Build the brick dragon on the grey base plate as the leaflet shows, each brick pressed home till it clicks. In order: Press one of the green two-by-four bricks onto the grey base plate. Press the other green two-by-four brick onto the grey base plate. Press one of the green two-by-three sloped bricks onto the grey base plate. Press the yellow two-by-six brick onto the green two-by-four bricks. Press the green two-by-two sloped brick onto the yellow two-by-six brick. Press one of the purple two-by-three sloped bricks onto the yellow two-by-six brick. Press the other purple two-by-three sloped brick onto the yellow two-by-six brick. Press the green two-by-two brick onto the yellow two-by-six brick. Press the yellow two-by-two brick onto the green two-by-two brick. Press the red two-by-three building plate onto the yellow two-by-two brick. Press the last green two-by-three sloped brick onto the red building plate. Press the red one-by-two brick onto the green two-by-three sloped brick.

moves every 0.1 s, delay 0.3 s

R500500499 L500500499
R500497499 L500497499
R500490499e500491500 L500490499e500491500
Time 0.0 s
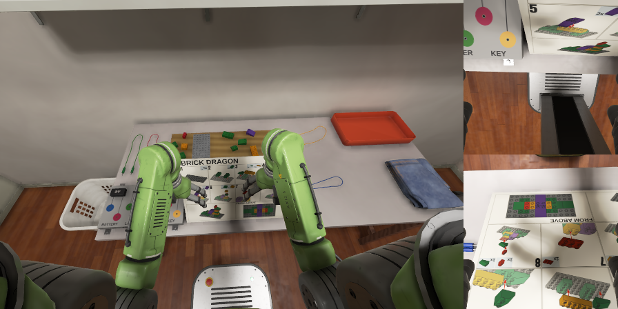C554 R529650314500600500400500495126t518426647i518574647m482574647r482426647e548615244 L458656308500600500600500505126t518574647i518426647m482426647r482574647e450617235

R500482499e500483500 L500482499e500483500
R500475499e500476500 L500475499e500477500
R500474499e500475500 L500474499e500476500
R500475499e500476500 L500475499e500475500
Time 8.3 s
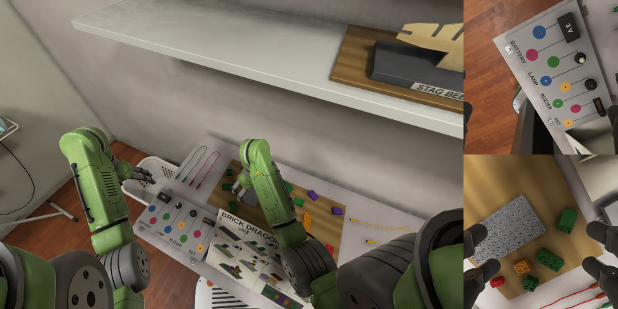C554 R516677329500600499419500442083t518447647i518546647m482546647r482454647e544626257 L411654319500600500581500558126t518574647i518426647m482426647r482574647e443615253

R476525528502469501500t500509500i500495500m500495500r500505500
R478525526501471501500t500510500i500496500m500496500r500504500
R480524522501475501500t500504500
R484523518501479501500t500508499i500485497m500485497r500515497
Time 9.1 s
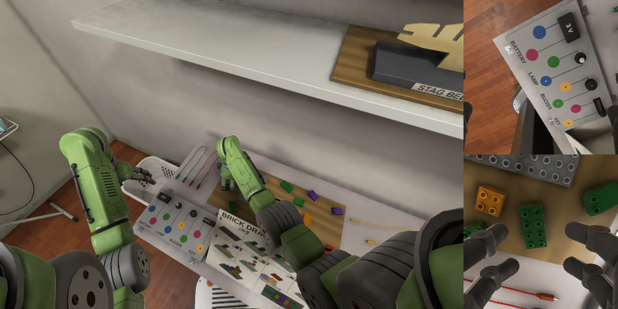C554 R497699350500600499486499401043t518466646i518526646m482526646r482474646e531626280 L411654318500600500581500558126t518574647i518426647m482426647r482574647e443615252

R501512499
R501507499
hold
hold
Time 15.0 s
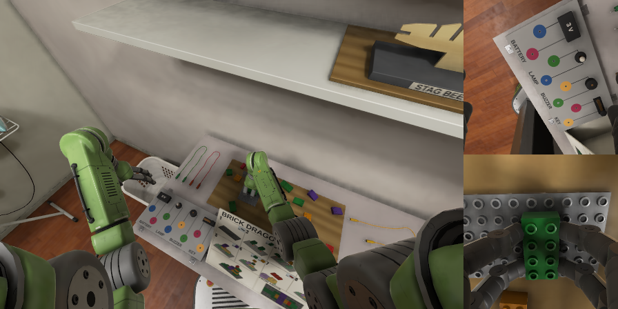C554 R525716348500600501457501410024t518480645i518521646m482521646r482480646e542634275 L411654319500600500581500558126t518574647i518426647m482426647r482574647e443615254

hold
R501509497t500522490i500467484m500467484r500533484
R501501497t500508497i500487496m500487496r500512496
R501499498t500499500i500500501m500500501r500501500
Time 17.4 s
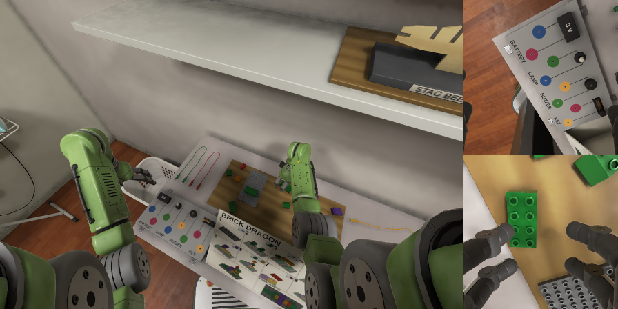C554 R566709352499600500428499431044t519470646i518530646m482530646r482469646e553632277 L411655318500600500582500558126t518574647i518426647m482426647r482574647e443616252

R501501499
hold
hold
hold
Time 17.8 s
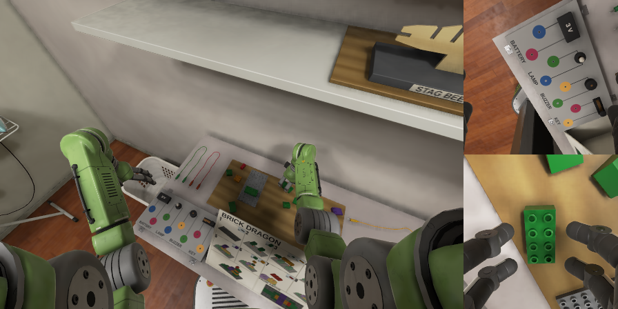C554 R570712353500600499425499434044t519470646i518530646m482530646r482469646e556632279 L411655318500600500581500558126t518574647i518426647m482426647r482574647e443616252

hold
hold
R499500499
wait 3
R500503500
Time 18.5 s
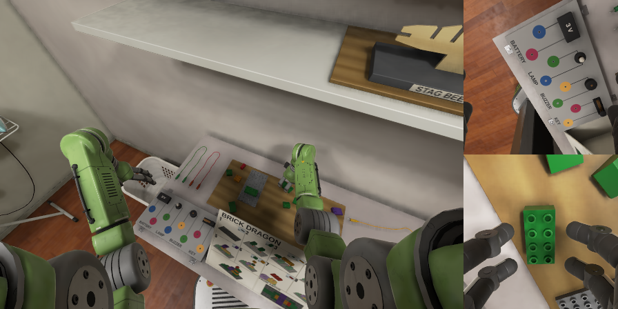C554 R570712353500600500425500433044t519470646i518530646m482530646r482469646e556632279 L411655318500600500581500558126t518574647i518426647m482426647r482574647e443616252

R500507500
R500511499
R500511500
R500509499
R501505499
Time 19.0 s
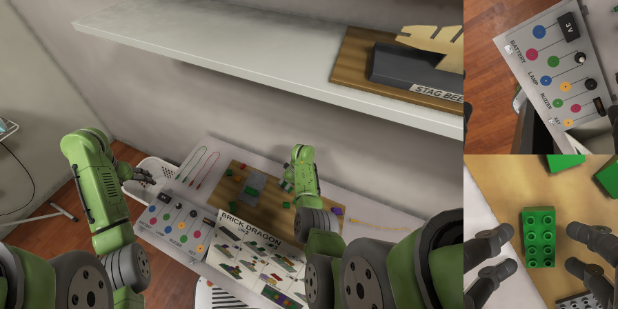C554 R570714353500600499425500433044t519470646i518530646m482530646r482469646e556632280 L411655318500600500581500558126t518574647i518426647m482426647r482574647e443616252

R500502499
hold
hold
hold
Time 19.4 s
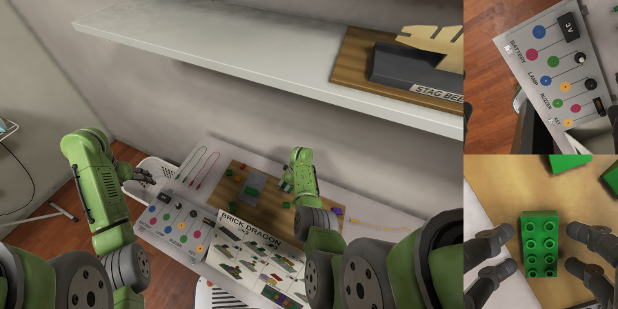C554 R570718353500600499425500433044t519470646i518530646m482530646r482469646e556632281 L411655318500600500581500558126t518574647i518426647m482426647r482574647e443616252

Rt500505500i500495500m500495500r500505500
Rt500511500i500489500m500489500r500511500
Rt500512500i500489500m500488500r500511500
Rt500512500i500489500m500488500r500511500
Rt500501500i500499500m500499500r500502500
Rt500512495i500481493m500482493r500517494
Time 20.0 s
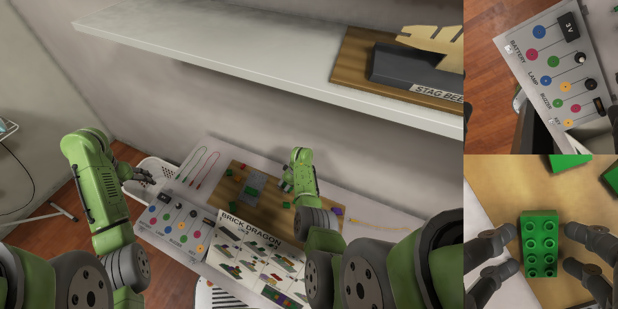C554 R570718353500600500425500433040t519472646i518528646m482528646r482471646e556632281 L411655318500600500581500558126t518574647i518426647m482426647r482574647e443616252

Rt500524488i500465482m500466482r500533483
Rt500532482i500456473m500456473r500543474
R501498500t500531483m500458474r500542475
R500495499t500530484m500458475r500541476
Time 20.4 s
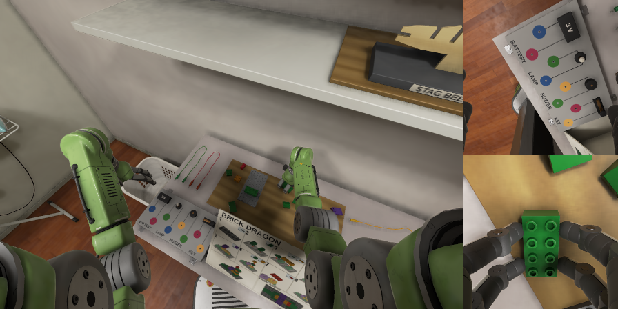C554 R570718353500600500425500433027t519479647i518522647m482522647r482478647e556632281 L411655318500600500581500558126t518574647i518426647m482426647r482574647e443616252

R497491500501499500500
R492487501500497500500
R483486504500494500500
R472488508500492500500
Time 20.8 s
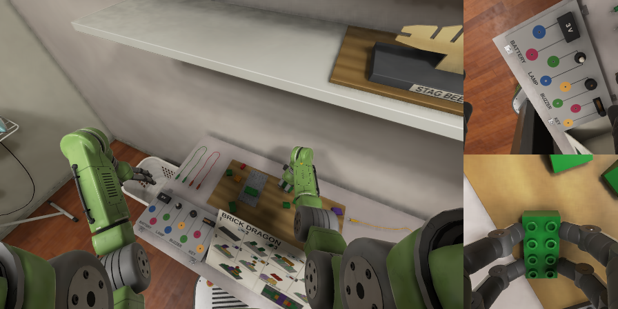C554 R570717353500600500425500433024t519481646i518521646m482520646r482480646e556632281 L411655318500600500581500558126t518574647i518426647m482426647r482574647e443616252

R460493511500489500500
R451496514500485500500
R449499514500484500500
R451499513500485501500
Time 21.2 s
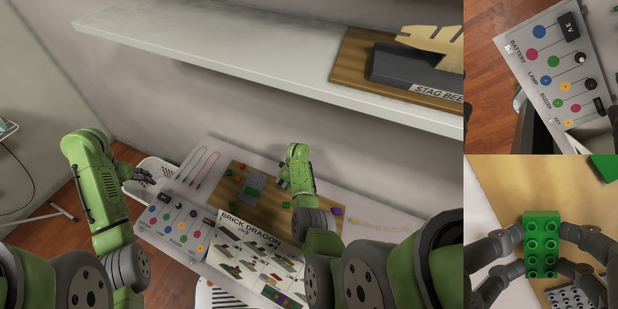C554 R563712355500600500431500428024t519481646i518521646m482520646r482480646e553632281 L411655318500600500581500558126t518574647i518426647m482426647r482574647e443616252

R459499511500488501500
R469499508500491501500
R481499504500494501500
R491499502
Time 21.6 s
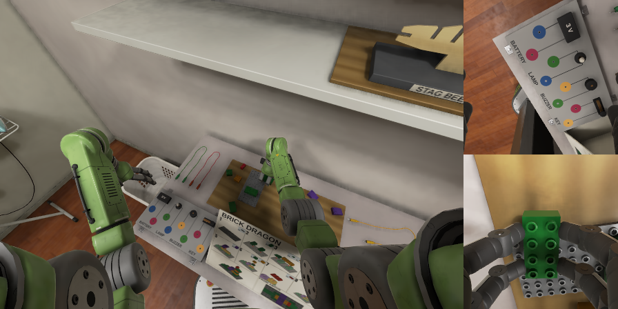C554 R543712361501600500448500415024t519481646i518521646m482520646r482480646e546629287 L411655318500600500581500558126t518574647i518426647m482426647r482574647e443616252

R498500500501499500500
R500499499
hold
hold
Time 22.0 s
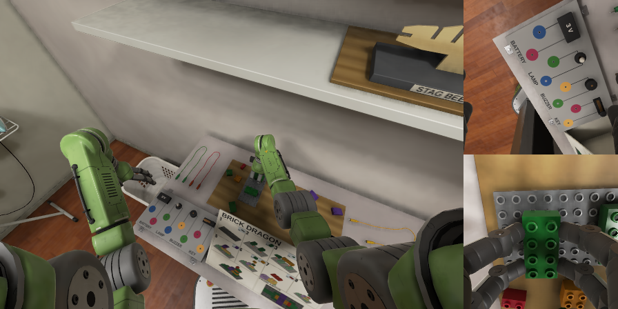C554 R533711364500600499456499410024t519481646i518521646m482520646r482480646e543627290 L411655318500600500581500558126t518574647i518426647m482426647r482574647e443616252

hold
R501505499499499500500
R501509499499498500500
R501508499499498500500
R501505499
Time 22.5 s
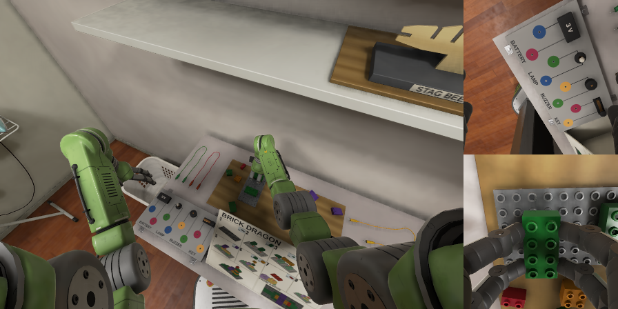C554 R533711364500600500456500410024t519481646i518521646m482520646r482480646e543628290 L411655318500600500581500558126t518574647i518426647m482426647r482574647e443616252

R500503499
R500503499
R500504499
R501506498
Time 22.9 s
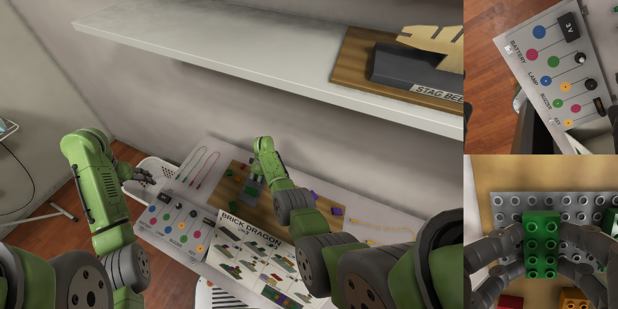C554 R533715364500600498458499409024t519481646i518521646m482520646r482480646e542627292 L411655318500600500581500558126t518574647i518426647m482426647r482574647e443616252

R501511497
R501516497
R501520496
R501521496
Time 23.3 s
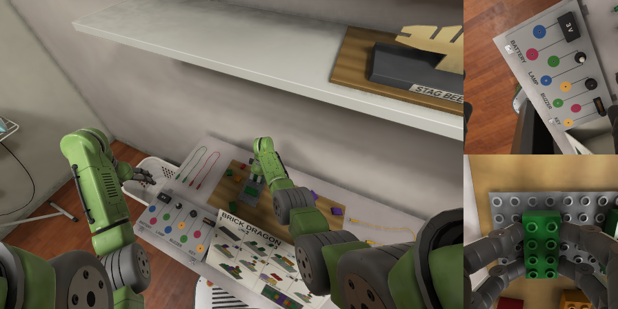C554 R533716365500600499458499409024t519481646i518521646m482521646r482480645e542627293 L411655318500600500581500558126t518574647i518426647m482426647r482574647e443616252

R501522495i500457476
hold
hold
hold
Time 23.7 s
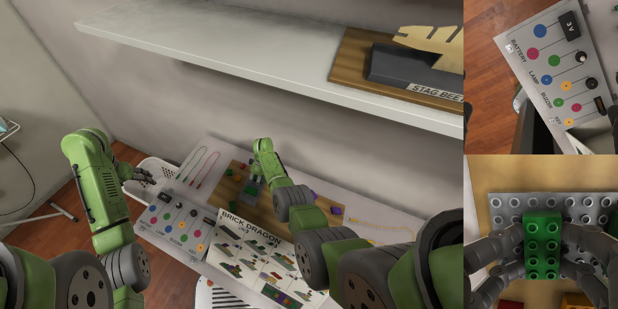C554 R533717367500600500458500409024t519482645i518522645m482521645r482481645e542627297 L411655319500600500581499558126t518574647i518426647m482426647r482574647e443616255

R501510496t500515494i500476491m500476491r500522491
R501501497t500499500i500499500m500499500r500500501
R501499498i500501500m500501500
Rt500499500i500501500m500501500r500499500
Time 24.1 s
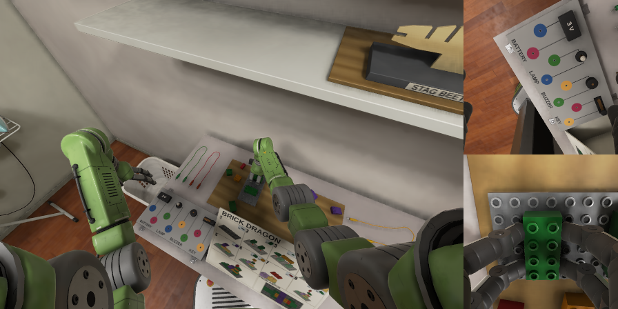C554 R533717367500600500458500409024t519482645i518522645m482521645r482481644e542627297 L411655319500600501581499558126t518574647i518426647m482426647r482574647e443616255

Rt500499500i500501500m500501500
Rt500498500i500501500m500501500r500498500
R500499497t500492500i500506500m500506500r500493500
Rt500491501i500506501m500507501r500491501
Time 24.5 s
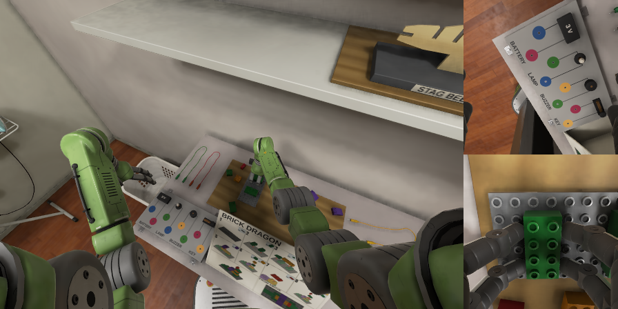C554 R533717364500600498458499409029t519480645i518524646m482524646r482479646e542627293 L411655318500600500581500558126t518574647i518426647m482426647r482574647e443615252

R501496500t500493501i500504501m500505501r500493501
R501492500
R499486497500497500500
R496481494501493501500
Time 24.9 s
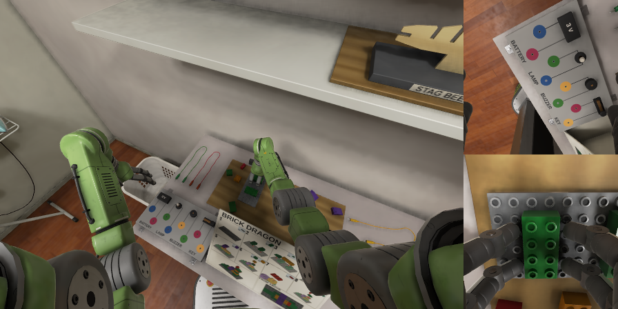C554 R533717364500600499458499409040t519473645i518529646m482528646r482473646e542627293 L411655318500600500581500558126t518574647i518426647m482426647r482574647e443616252

R493480489501486502500
R490483484501478503500
R485490479500469505500
R482496476500463506500
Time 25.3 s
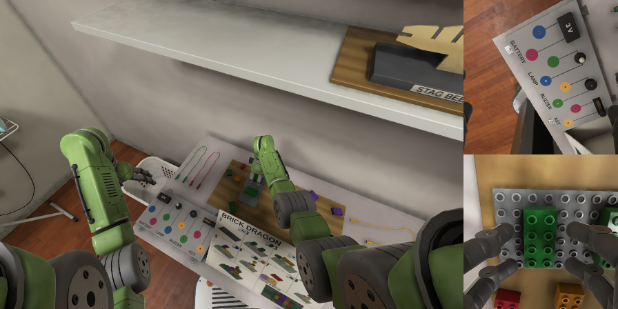C554 R532711363500600499463499407044t519470646i518530647m482530647r482470646e542628289 L411655318500600500581500558126t518574647i518426647m482426647r482574647e443615252

R481499474500460506500
R480499473499459506500e498498486 Le500501501
R480499473498459506500
R480500474497459506500
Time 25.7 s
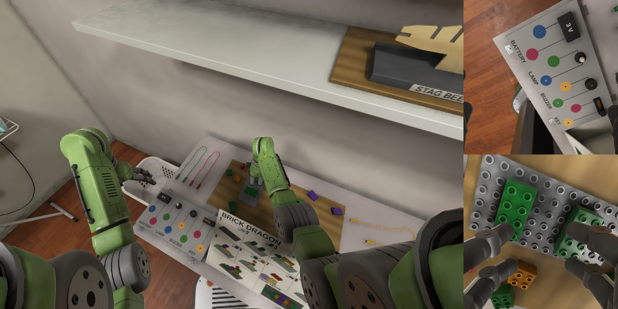C554 R526707356494600499504499400044t519470646i518530647m482530647r482470646e542630281 L411655318500600500581500558126t518574647i518426647m482426647r482574647e443616252

R480501473496459505500
R479499474496459504500
R479500474495458504500
R479500473494459503500
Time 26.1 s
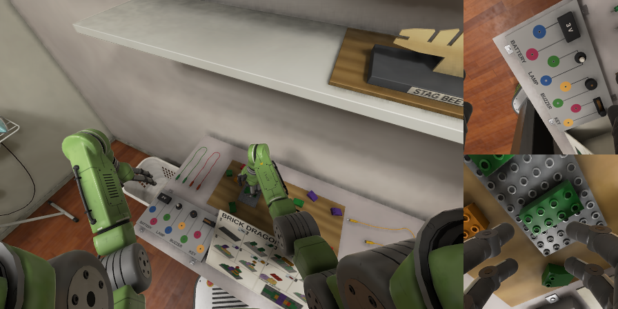C554 R518708344489599491559500419044t519470646i518530647m482530647r482470646e541630276 L411656318500600500581500558126t518574647i518426647m482426647r482574647e443617252

R480500475494461502500
R482501477495464501500
R485505481496470501500
R489508485497478501500
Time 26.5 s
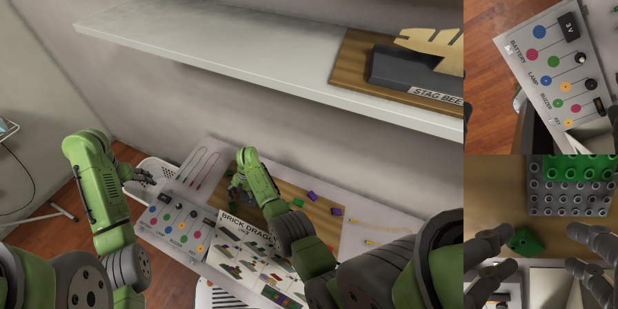C554 R509708333493597478595500467044t519470646i518530647m482530647r482470646e538628275 L411656318500600500581500558126t518574647i518426647m482426647r482574647e443617252

R494508490498486500500
R497506495499493500500
R499504498
hold
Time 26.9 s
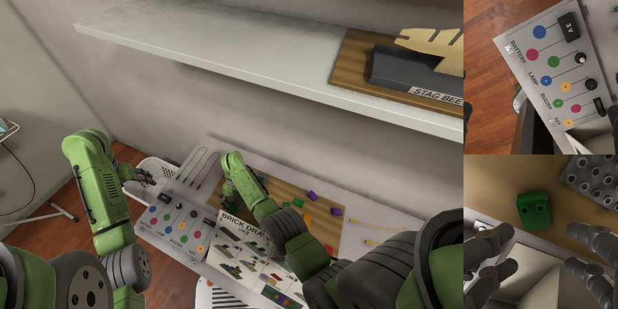C554 R503710325503596471599500511044t519470646i518530647m482530647r482470646e533627276 L411656318500600500581500558126t518574647i518426647m482426647r482574647e443617252

hold
hold
hold
hold
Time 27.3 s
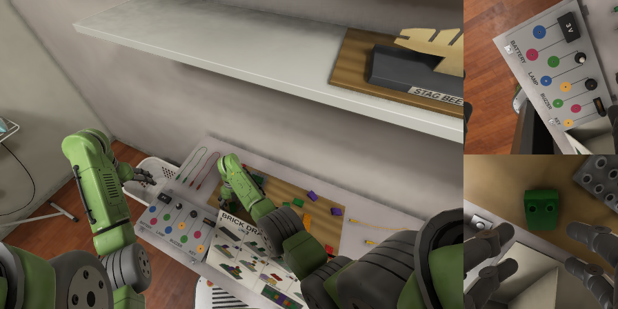C554 R501712324505595471598500518044t519470646i518530647m482530647r482470646e531627277 L411656318500600500581500558126t518574647i518426647m482426647r482574647e443617252

R502499499
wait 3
R501504499
R500508499
R500511499
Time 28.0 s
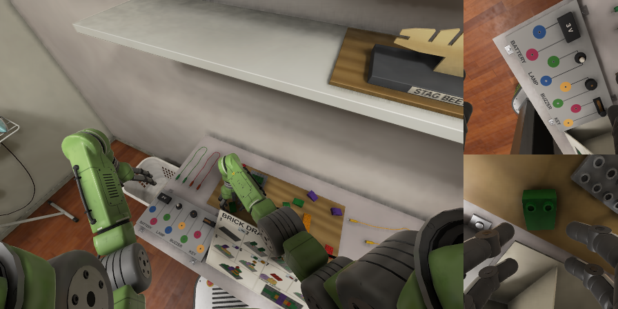C554 R502711324505596471598500517044t519470646i518530647m482530647r482470646e532627277 L411656318500600500581500558126t518574647i518426647m482426647r482574647e443617252

R500512500
R501510499
R501506499
hold
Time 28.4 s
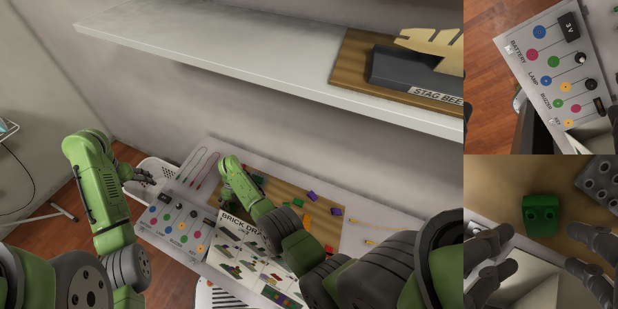C554 R502715324505595471598500517044t519470646i518530647m482530647r482470646e531628278 L411656318500600500581500558126t518574647i518426647m482426647r482574647e443617252

hold
hold
Rt500505500i500494500m500494500r500505500
Rt500510500i500489500m500489500r500511500
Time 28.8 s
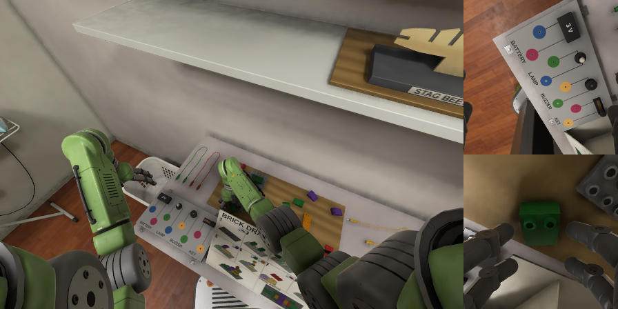C554 R502718324505595471598500517044t519470646i518530647m482530647r482470646e531628278 L411656318500600500581500558126t518574647i518426647m482426647r482574647e443617252

Rt500511500i500488500m500488500r500512500
Rt500511500i500488500m500488500r500512500
Rt500504499i500492498m500493498r500506498
Rt500516493i500475489m500479490r500521490
Rt500527486i500460476m500467479r500533480
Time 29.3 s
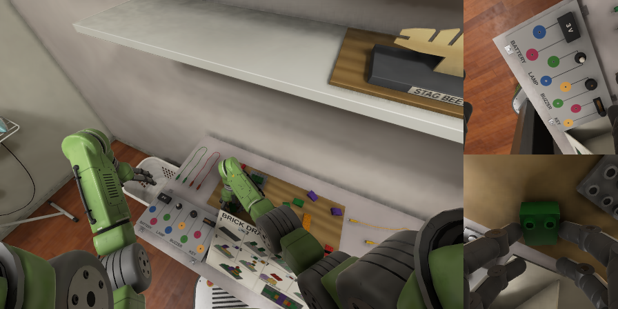C554 R502718324505596471598500517028t519478647i518522647m482520647r482479647e531629278 L411656318500600500581500558126t518574647i518426647m482426647r482574647e443617252

Rt500531483i500457473m500467478r500533479
R501498500t499534482i500455472m500473482r500527483
R501495499t499533483i500456473m500474484r500526484
R503489500500501500500
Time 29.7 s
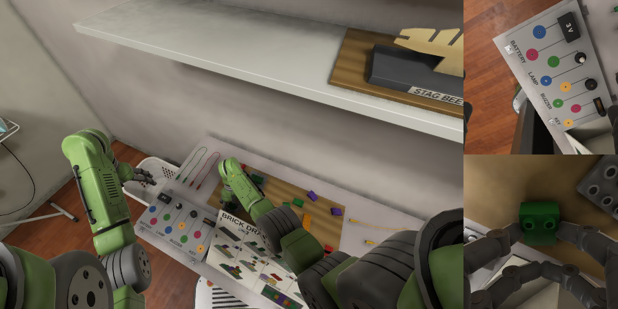C554 R502718324505596471598500517025t519479646i518520646m482505640r482495640e531629278 L411656318500600500581500558126t518574647i518426647m482426647r482574647e443617252

R506484502500505500500
R511481507500511500500
R519484511500519500500
R526489515500526500500 L501499499
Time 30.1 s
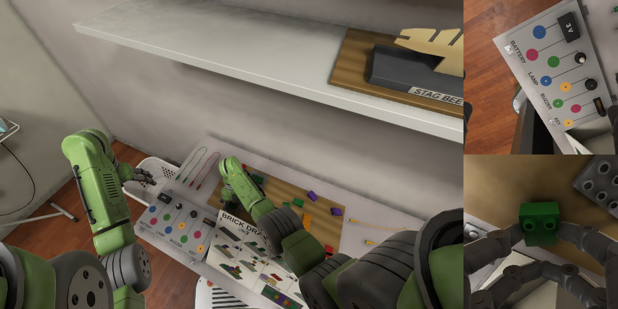C554 R502715324505596471599500516024t518480646i518520646m482505641r482495641e532628277 L411656318500600500581500558126t518574647i518426647m482426647r482574647e443617252

R531494517500530500500
R529497516500528500500
R523499513500523500500
R515500508500515500500
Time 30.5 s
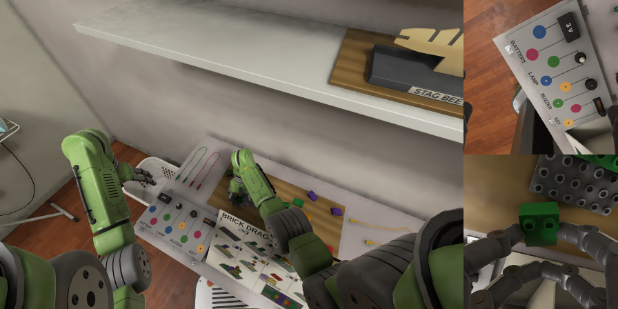C554 R511709329495596471599500485024t518480646i518520646m482505641r482495641e536628277 L411656318500600500581500558126t518574647i518426647m482426647r482574647e443617252

R508500504500507499500
hold
hold
R500499499501500500500
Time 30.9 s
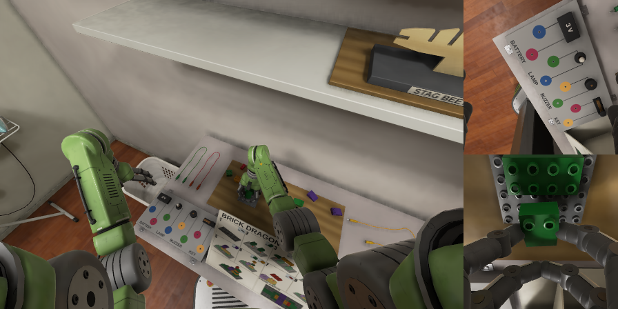C554 R519709334487595473591500457024t518480646i518520646m482505641r482495641e541628278 L411656318500600500581500558126t518574647i518426647m482426647r482574647e443617252

hold
hold
R500504497500502500500
R500508496501503500500
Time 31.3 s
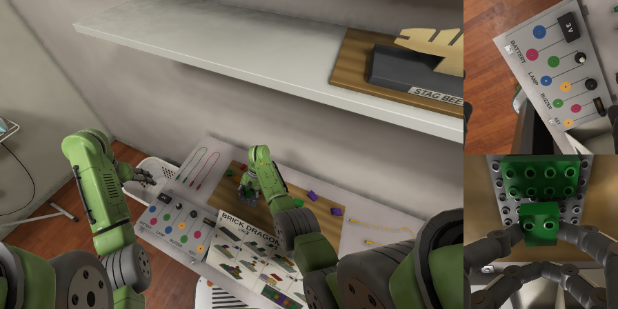C554 R519709335487596474590500457024t518480646i518520646m482505641r482495641e542629278 L411656318500600500581500558126t518574647i518426647m482426647r482574647e443617252

R500510497
R501511498501501500500i499455473m500473482
R501510499i499455473
R501507500t501533483i499455473
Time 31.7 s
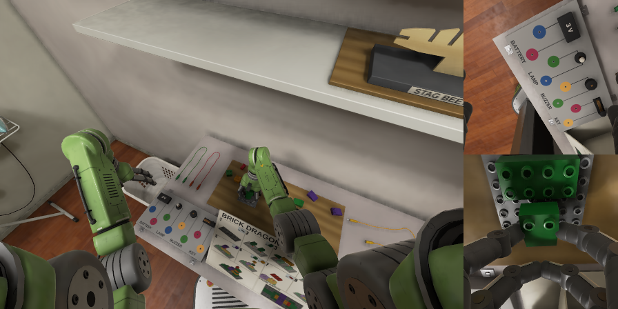C554 R519711334487596475589500454024t518480646i518520646m482505641r482495641e542629277 L411656318500600500581500558126t518574647i518426647m482426647r482574647e443617252

R501504501i498455473
R501503499i498455473
R500505498i498455473
R500507498i498455473
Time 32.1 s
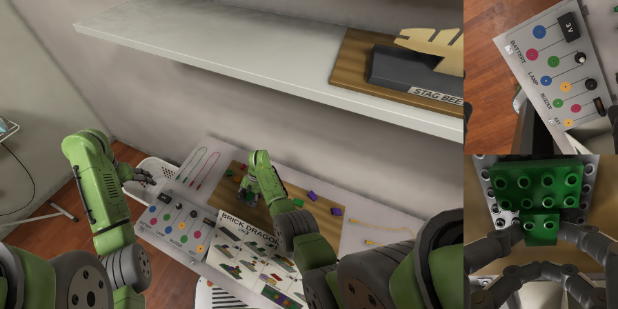C554 R519715334487596475589501454024t518480646i518520646m482504641r482495641e542631277 L411656318500600500581500558126t518574647i518426647m482426647r482574647e443617252

R501509497i498455473
R501511497i498455473
R501513496i498455473
R501513496
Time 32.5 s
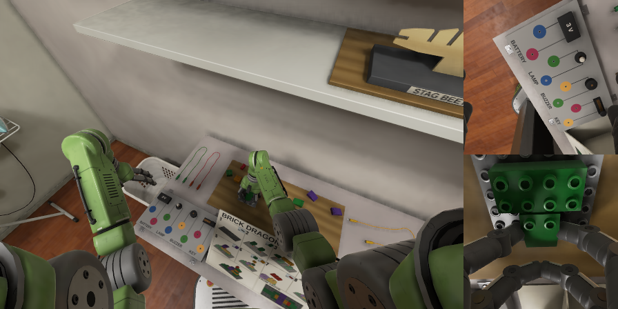C554 R519716335487596476589501454024t519480646i518520646m482504641r482495641e542631279 L411656318500600500581500558126t518574647i518426647m482426647r482574647e443617253

hold
R502512496
hold
hold
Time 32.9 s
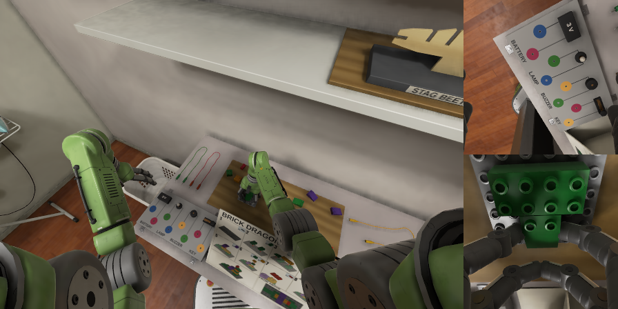C554 R519717336487596477589501454024t519481645i518521646m482504641r482495641e542631280 L411656319500600500581500558126t518574647i518426647m482426647r482574647e443617254

R502506497t500517494i500474491m500486493r500514493
R502501497t501500500i500499500m500499500r500501500
R501500498t500499500i500501500m500501500r500499500
R501500498i500501500r500499500
Rt500499499i500501500m500501499r500499499
Rt500498500i500502500m500502500r500498500
